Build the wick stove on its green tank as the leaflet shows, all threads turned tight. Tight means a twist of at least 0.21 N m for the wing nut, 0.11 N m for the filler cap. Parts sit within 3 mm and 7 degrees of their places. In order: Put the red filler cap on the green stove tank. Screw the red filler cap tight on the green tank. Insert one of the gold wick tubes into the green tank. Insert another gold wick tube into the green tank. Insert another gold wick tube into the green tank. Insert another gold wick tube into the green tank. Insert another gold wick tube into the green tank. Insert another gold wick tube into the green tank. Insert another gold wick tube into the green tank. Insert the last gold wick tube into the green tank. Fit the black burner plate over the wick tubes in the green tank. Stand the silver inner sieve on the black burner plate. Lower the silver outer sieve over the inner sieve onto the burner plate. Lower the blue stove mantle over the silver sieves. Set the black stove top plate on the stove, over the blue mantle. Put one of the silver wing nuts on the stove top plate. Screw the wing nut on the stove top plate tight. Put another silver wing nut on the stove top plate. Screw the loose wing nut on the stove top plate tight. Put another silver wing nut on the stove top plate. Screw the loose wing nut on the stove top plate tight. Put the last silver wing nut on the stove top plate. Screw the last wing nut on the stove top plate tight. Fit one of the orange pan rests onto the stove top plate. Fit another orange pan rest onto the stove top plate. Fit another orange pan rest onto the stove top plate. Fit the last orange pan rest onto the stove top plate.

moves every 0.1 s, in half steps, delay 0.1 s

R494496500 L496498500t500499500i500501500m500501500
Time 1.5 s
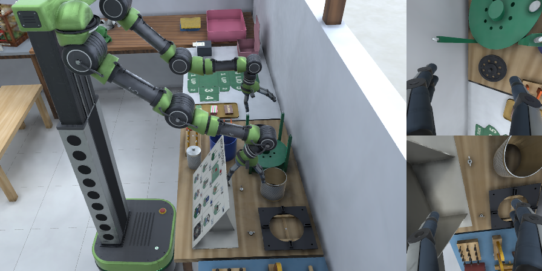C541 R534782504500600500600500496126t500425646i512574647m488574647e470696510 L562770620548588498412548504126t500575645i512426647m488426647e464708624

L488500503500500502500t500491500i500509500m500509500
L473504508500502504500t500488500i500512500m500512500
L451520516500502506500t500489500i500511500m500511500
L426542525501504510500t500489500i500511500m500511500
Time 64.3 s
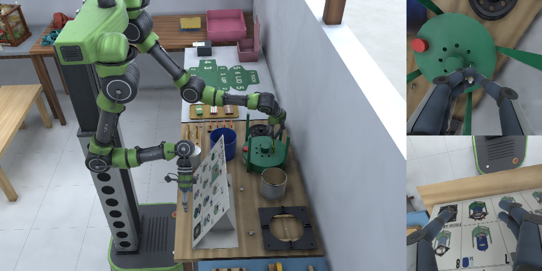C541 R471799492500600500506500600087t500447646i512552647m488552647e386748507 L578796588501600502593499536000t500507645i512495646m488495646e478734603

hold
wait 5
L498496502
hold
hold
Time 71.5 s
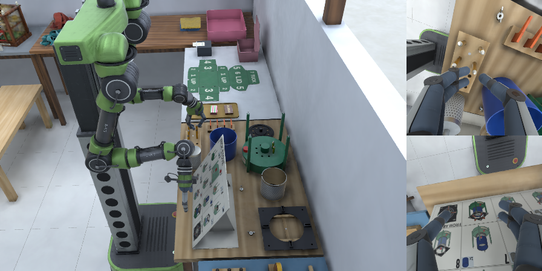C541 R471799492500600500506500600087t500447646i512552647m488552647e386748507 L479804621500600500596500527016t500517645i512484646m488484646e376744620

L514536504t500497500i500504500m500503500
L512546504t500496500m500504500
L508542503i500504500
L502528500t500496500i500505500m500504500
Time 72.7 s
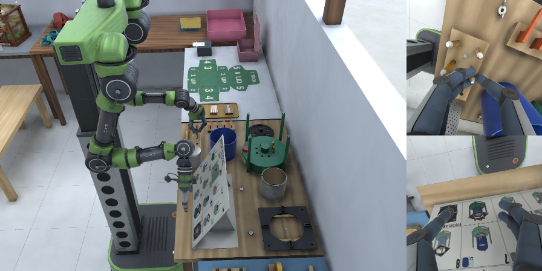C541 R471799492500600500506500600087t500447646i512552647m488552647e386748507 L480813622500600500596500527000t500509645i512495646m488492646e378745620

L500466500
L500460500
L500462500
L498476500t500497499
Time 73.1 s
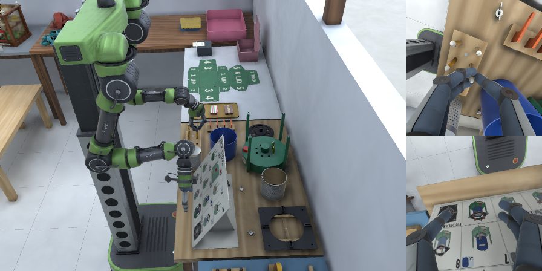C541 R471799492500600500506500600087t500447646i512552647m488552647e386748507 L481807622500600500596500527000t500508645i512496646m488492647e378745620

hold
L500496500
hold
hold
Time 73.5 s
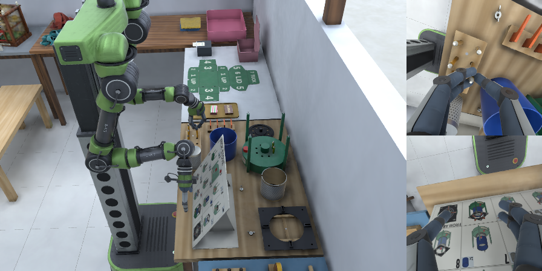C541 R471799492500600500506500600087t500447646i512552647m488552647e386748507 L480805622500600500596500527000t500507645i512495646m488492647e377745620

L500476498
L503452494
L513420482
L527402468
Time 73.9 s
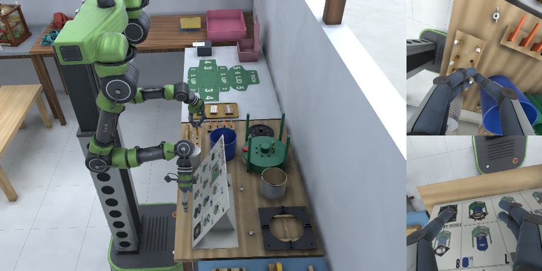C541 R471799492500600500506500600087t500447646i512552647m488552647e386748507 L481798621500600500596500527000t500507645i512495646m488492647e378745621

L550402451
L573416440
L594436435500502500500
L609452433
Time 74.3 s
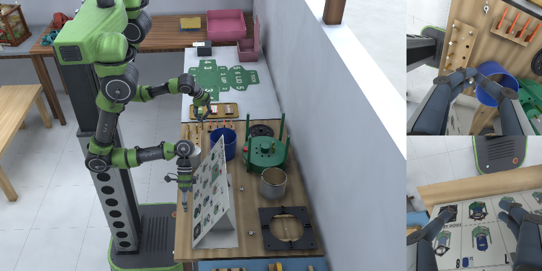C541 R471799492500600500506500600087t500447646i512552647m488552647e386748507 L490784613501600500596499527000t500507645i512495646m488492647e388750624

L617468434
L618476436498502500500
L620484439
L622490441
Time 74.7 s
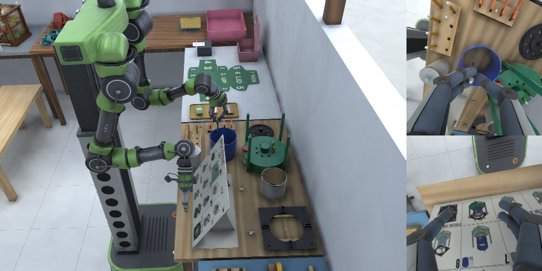C541 R471799492500600500506500600087t500447646i512552647m488552647e386748507 L513778600500600500597500525000t500507645i512495646m488492647e420756619

L622494441
L622498441500500498500
L622504441
L622508443
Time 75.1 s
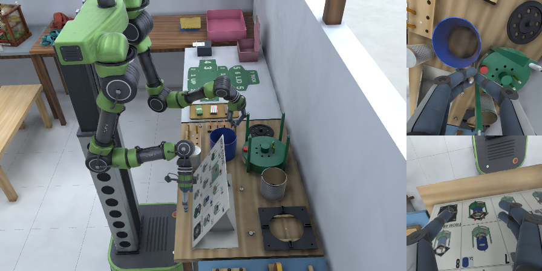C541 R472799492500600500506500600087t500447646i512552647m488552647e386748507 L535778589500600500597500525000t500507645i512495646m488492647e442753611

L621514445
L621520445
L619530447498498498500
L613540448
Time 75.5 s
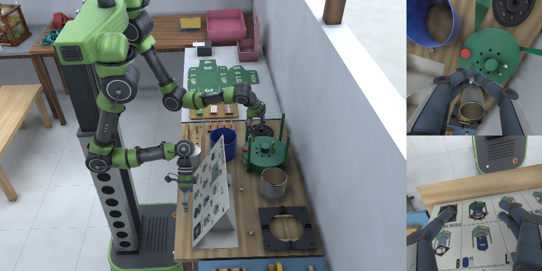C541 R471799492500600500506500600087t500447646i512552647m488552647e386748507 L554781581500600500597500525000t500507645i512495646m488492647e456748606

L591552457498498500500
L567562467
L539562483
L515552494
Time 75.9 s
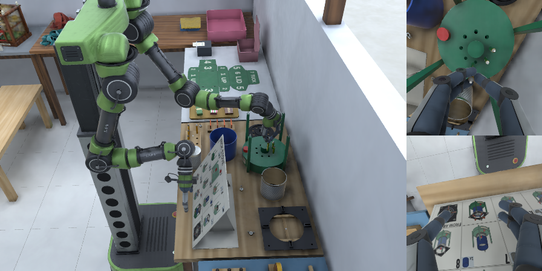C541 R472799492500600500506500600087t500447646i512552647m488552647e386748507 L571792573499600499596501526000t500507645i512495646m488492647e473737599

L502532500
hold
hold
hold
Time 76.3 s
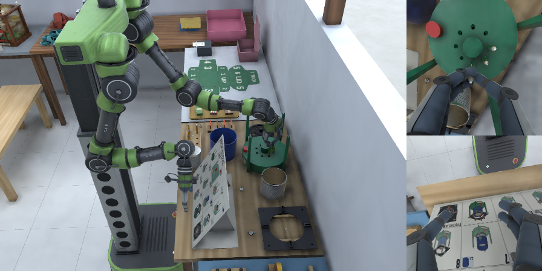C541 R471799492500600500506500600087t500447646i512552647m488552647e386748507 L572796573500600499596500526000t500507645i512495646m488492647e474737599

L498500502
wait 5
L498498502
L496498501
hold
hold
L498498502
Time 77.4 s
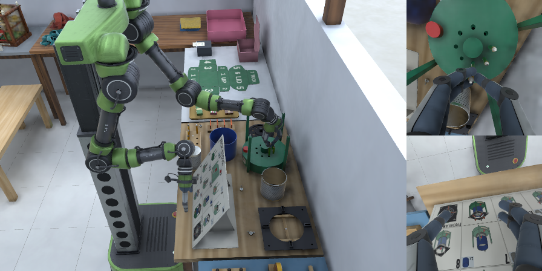C541 R471799492500600500506500600087t500447646i512552647m488552647e386748507 L571796573500600499596500526000t500507645i512495646m488492647e473737599

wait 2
L499498504
L499498504498498502500
L499502504
L498506502
L498510502
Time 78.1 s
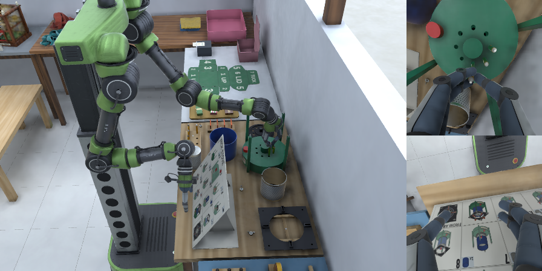C541 R471799492500600500506500600087t500447646i512552647m488552647e386748507 L571796573499600498596501527000t500507645i512495646m488492647e474737599

L498512502
L498514502
L498512502
hold
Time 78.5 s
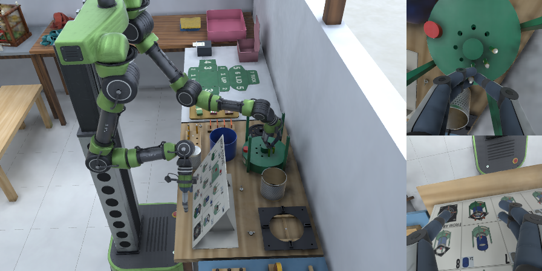C541 R471799492500600500506500600087t500447646i512552647m488552647e386748507 L571799573499600498596501527000t500507645i512495646m488492647e474737599

L498502500
hold
hold
hold
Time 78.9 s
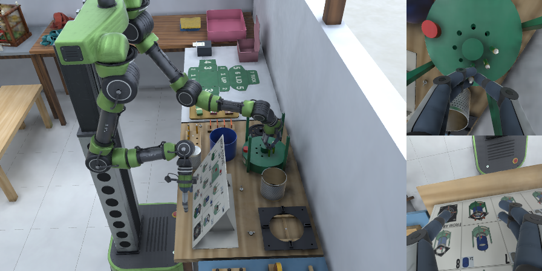C541 R471799492500600500506500600087t500447646i512552647m488552647e386748507 L571799573499600498596501527000t500507645i512495646m488492647e474737599

L498516502
L498534502
L498544502
L498538502
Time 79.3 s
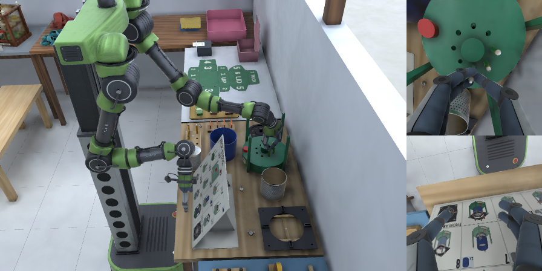C541 R471799492500600500506500600087t500447646i512552647m488552647e386748507 L571804573499600498596501527000t500507645i512495646m488492647e474736599

L500524502t500500499i500498500m500500499
Lt500505500i500493500m500496500
L498500502t500509500i500490500m500493500
Li500490501m500493500
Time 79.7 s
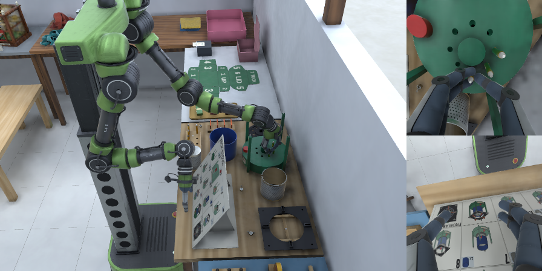C541 R472799492500600500506500600087t500447646i512552647m488552647e386748507 L572807573499600498596501527004t500511645i512491646m488489646e475736599

Li500491501m500494500
L498494500i500496500m500497500
L498476500i500499500m500499500
L496458501t500501500
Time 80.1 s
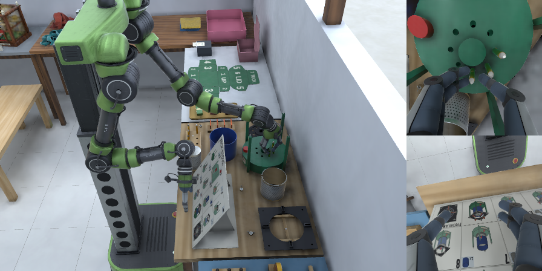C541 R471799492500600500506500600087t500447646i512552647m488552647e386748507 L571807573499600498596501527015t500516645i512484646m488484646e475736599

L487448506
L470450512500496500500
L438462523500490500500
L406474533500486500500
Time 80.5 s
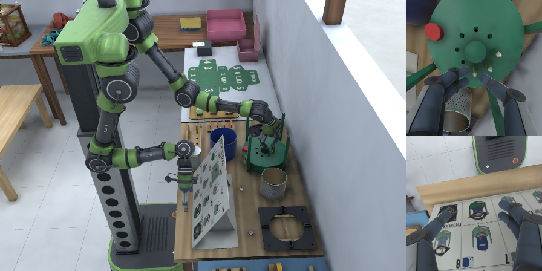C541 R472799492500600500506500600087t500447646i512552647m488552647e386748507 L567798575500600498596501529016t500517645i512484647m488484646e469740601

L381484539500482500500
L370490544500482500500
L366494545502482500500
L366498547502482500500
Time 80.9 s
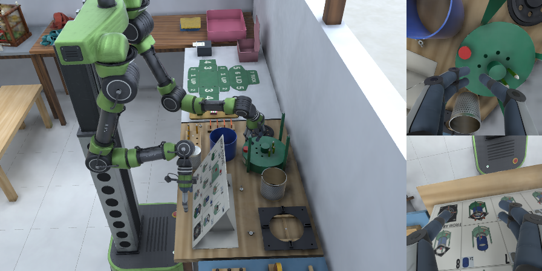C541 R471799492500600500506500600087t500447646i512552647m488552647e386748507 L546796582501600498592500539016t500517645i512484647m488484646e449750607

L366500545502484500500
L366500545500484500500
L366500545500484502500
L366500545500482502500
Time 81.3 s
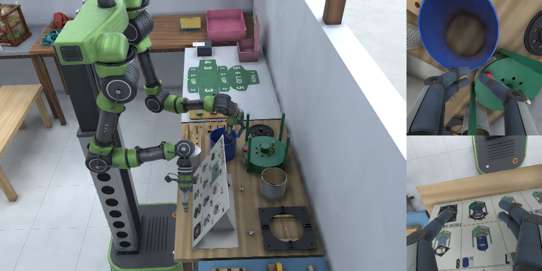C541 R471799492500600500506500600087t500447646i512552647m488552647e386748507 L526796589501600498588499547016t500517645i512484647m488484646e433754613

L368502545502482502500
L368504545502482500500
L368508545502482500500
L370510546500482500500
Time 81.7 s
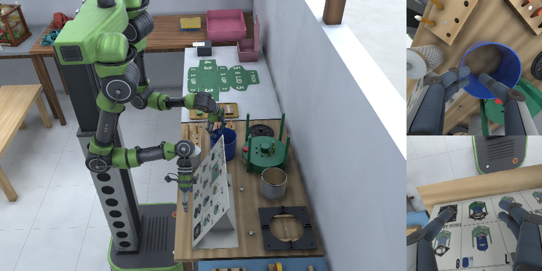C541 R471799492500600500506500600087t500447646i512552647m488552647e386748507 L500796598502600499582499558016t500517645i512484647m488484646e408754625

L370512546500482502500
L374516548502482502500
L384520544502482502500
L401526538502482502500
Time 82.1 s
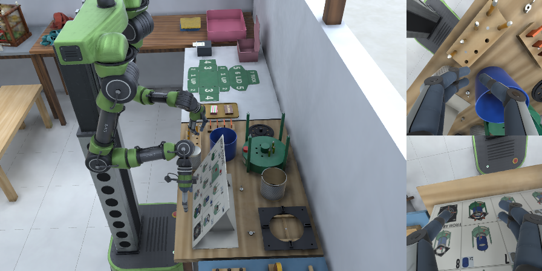C541 R471799492500600500506500600087t500447646i512552647m488552647e386748507 L478799606501600500575499566016t500517645i512484647m488484646e389748636

L427528528500486502500
L453528517500490502500
L476520509
hold
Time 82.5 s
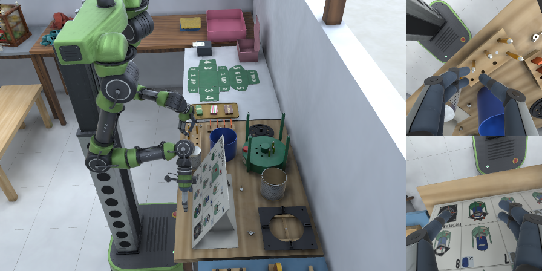C541 R471799493500600500506500600087t500447646i512552647m488552647e386748507 L467804610500600500570500571016t500517645i512484647m488484646e382744642

hold
hold
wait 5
L502500498
hold
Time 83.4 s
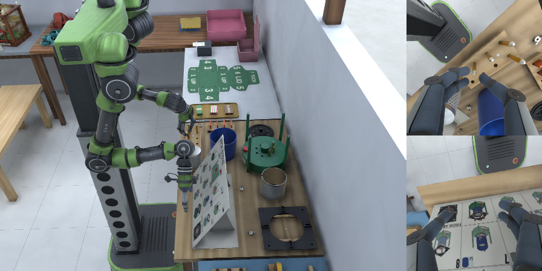C541 R471799492500600500506500600087t500447646i512552647m488552647e386748507 L467804610500600500570500571016t500517645i512484647m488484646e382744642

hold
hold
L503518505
L507536507t500497500i500504500m500504500
L507546507t500496500i500505500m500505500
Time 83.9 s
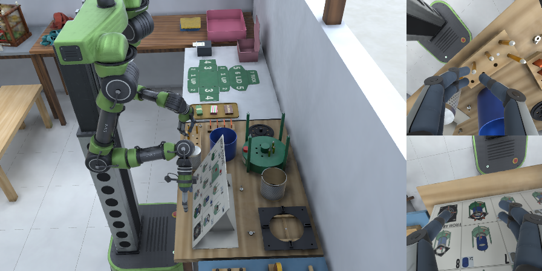C541 R471799492500600500506500600087t500447646i512552647m488552647e386748507 L468806610500600500570500571016t500517645i512484647m488484646e382744641

L504542503i500505500
L502528502t500496500i500505500m500505500
Lt500496500i500505500m500505500
Lt500496500i500505500m500505500
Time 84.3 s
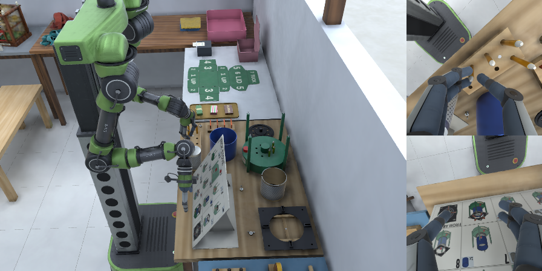C541 R471799492500600500506500600087t500447646i512552647m488552647e386748507 L469812611500600500570500571007t500513645i512489647m488489647e382745640

Lt500496500i500505500m500505500
Lt500496500i500504500m500504500
Lt500498499i500502499m500502499
hold
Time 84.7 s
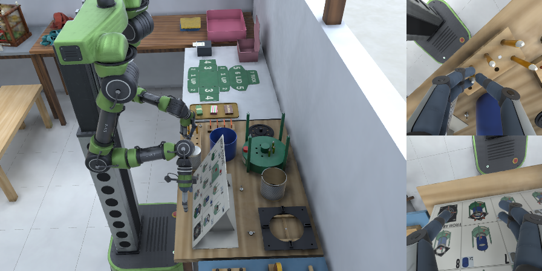C541 R471799492500600500506500600087t500447646i512552647m488552647e386748507 L469812611500600500570500571000t500509646i512494647m488493647e382745640

L498498500t500496498i500504498m500504498
L498482500t500496499
L500466498
L500458498
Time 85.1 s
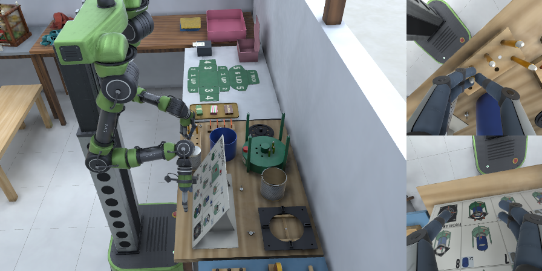C541 R471799492500600500506500600087t500447646i512552647m488552647e386748507 L469811611500600500570500571000t500508645i512496646m488495646e382744640

L500462500
L500476500
hold
L500496500
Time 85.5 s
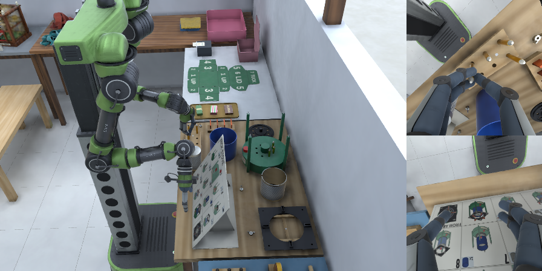C541 R471799492500600500506500600087t500447646i512552647m488552647e386748507 L469805611500600500570500571000t500507645i512496646m488495646e381744640

hold
hold
L505478497
L514456490502500502500
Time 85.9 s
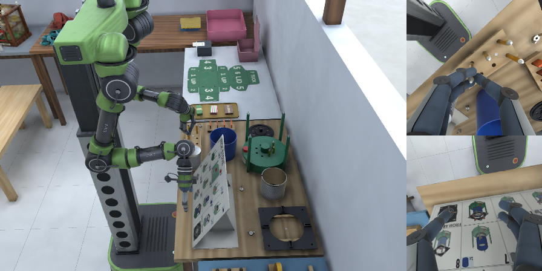C541 R471799492500600500506500600087t500447646i512552647m488552647e386748507 L469804611500600500570500571000t500507645i512496646m488495646e382744640

L536432477502498502500
L560420464502496502500
L581416455500494502500
L596422451500492502500
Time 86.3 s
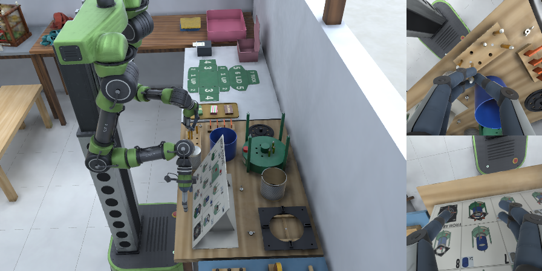C541 R471799493500600500506500600087t500447646i512552647m488552647e386748507 L478791606499600500569500573000t500507645i512496646m488495646e392750634

L608432451
L616442454500494500500
L619452459500494500500
L622458465500494498500
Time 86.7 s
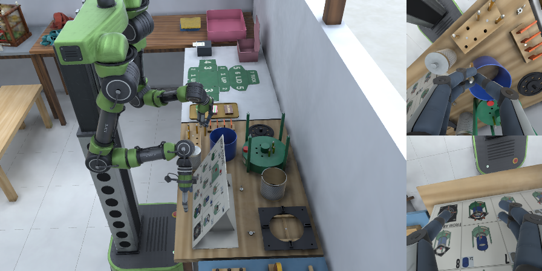C541 R471799492500600500506500600087t500447646i512552647m488552647e386748507 L495782598498600500566501575000t500507645i512496646m488495646e409755624

L628468470500494498500
L631474477501494496500
L632484483501492496500
L633492487501492494500
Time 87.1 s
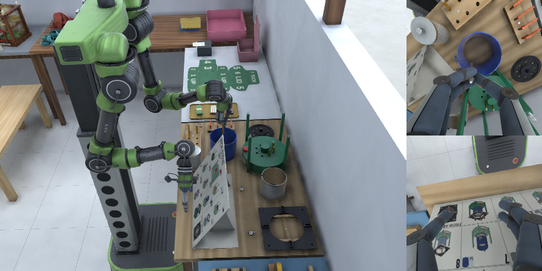C541 R471799492500600500506500600087t500447646i512552647m488552647e386748507 L518776593499600500563500578000t500507645i512496646m488495646e432755613

L632502493503492494500
L632510499503490494500
L631520503501488496500
L628530507501486496500
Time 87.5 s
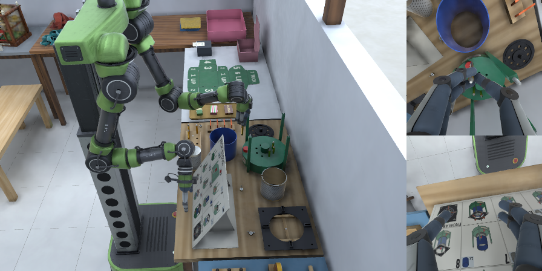C541 R471799492500600500506500600087t500447646i512552647m488552647e386748507 L544778592501600502558498582000t500507645i512496646m488495646e456747605

L626542510501484496500
L618552511500482498500
L599560512500482498500
L577564509500484498500
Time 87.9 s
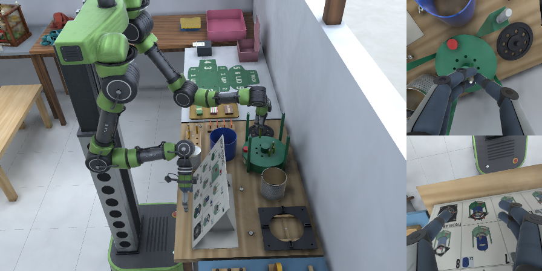C541 R472799492500600500506500600087t500447646i512552647m488552647e386748507 L566786593501600502549498587000t500507645i512496646m488495646e474737602

L546560507500488498500
L518550503
L502532500
hold
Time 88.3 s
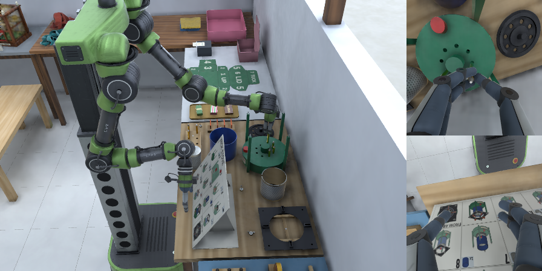C541 R472799492500600500506500600087t500447646i512552647m488552647e386748507 L572795594501600503544497590000t500507645i512496646m488495646e480732601

hold
hold
hold
hold
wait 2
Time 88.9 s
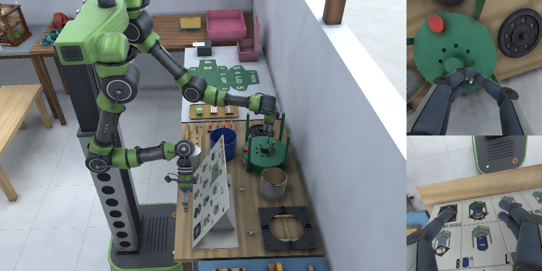C541 R471799492500600500506500600087t500447646i512552647m488552647e386748507 L572796594501600503545497589000t500507645i512496646m488495646e480732601

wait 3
L496498501
hold
hold
L498496502
hold
hold
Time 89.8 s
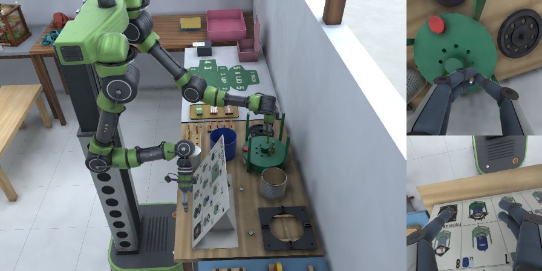C541 R471799492500600500506500600087t500447646i512552647m488552647e386748507 L571796594501600503545497589000t500507645i512496646m488495646e480732601

L497500504
L499500504
L499504504
L498508502
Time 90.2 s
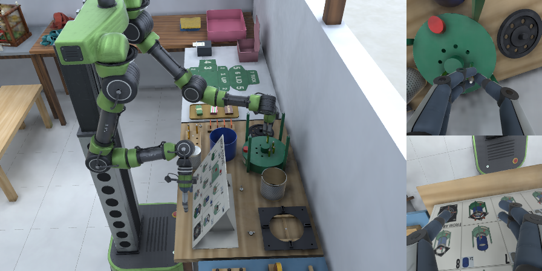C541 R471799492500600500506500600087t500447646i512552647m488552647e386748507 L572796595501600503545497589000t500507645i512496646m488495646e480732601

L498510502
L498512500
L498512500
L498512500
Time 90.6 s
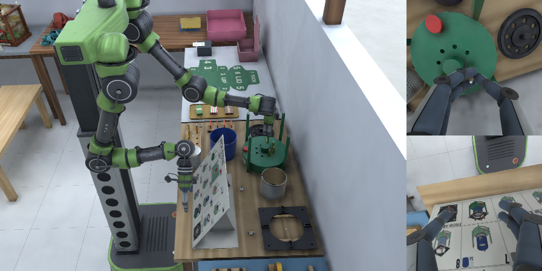C541 R471799492500600500506500600087t500447646i512552647m488552647e386748507 L572798595501600503544497590000t500507645i512496646m488495646e480732601

L498508502
hold
hold
hold
L498516502
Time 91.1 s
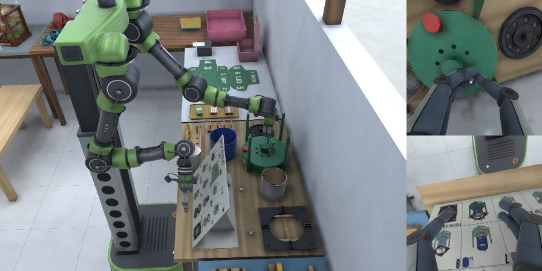C541 R471799492500600500506500600087t500447646i512552647m488552647e386748507 L572800595501600503545497589000t500507645i512496646m488495646e481732601

L498534500
L498544500
L498538500
L498524502t500501500i500499500m500499500
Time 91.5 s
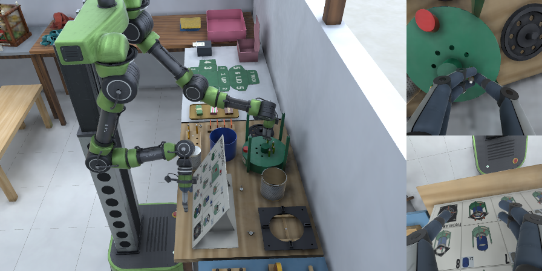C541 R471799492500600500506500600087t500447646i512552647m488552647e386748507 L572806595501600503544497590000t500507645i512496646m488495646e482730601

L498508502t500506500i500493500m500493500
Lt500509501i500489501m500490501
Li500489501m500490501
Li500490501m500491501
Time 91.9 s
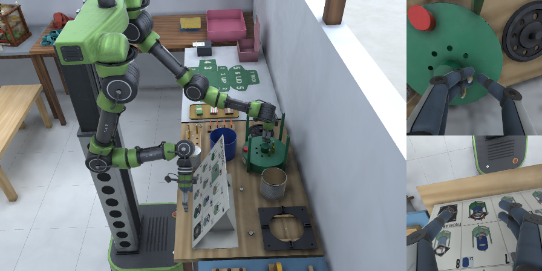C541 R471799492500600500506500600087t500447646i512552647m488552647e386748507 L572807595502600503545497589007t500513645i512490646m488489646e482730601

L498494500t500502500i500495500
L498476500i500499500m500499500
L496458499t500501500
L486444496500502502500
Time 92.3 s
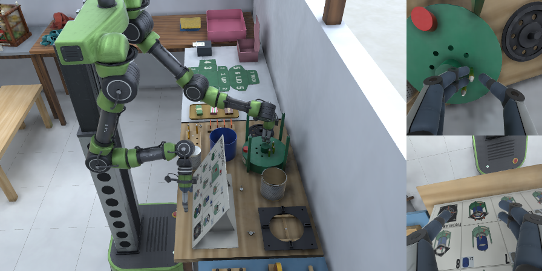C541 R472799492500600500506500600087t500447646i512552647m488552647e386748507 L572804595502600503545497589016t500517646i512483647m488484647e481731601

L469444489499504504500
L439460477497508506500
L410478469497512508500
L385492471499516506500
